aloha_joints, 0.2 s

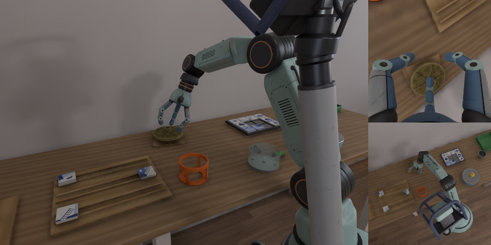R joints 14 10 85 31 70 -30, 542 -8 892, 17 41 -90, 98 6 21, 71, tips 0 -43 147, 37 22 147, -38 22 147. Torso joints 27. Base. Camera -61 614 1260, 60 -70 -39, -76 -64 -2
[0.246, 0.179, 1.483, 0.546, 1.218, -0.531, 0.50, 0.000, -0.043, 0.147, 0.037, 0.022, 0.147, -0.038, 0.022, 0.147, 0.027, 0.000, 0.000, 0.000]

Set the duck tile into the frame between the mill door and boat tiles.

[0.118, 0.188, 1.473, 0.551, 1.146, -0.430, 0.50, 0.000, -0.044, 0.147, 0.038, 0.022, 0.147, -0.038, 0.022, 0.147, 0.027, 0.000, 0.000, 0.000]
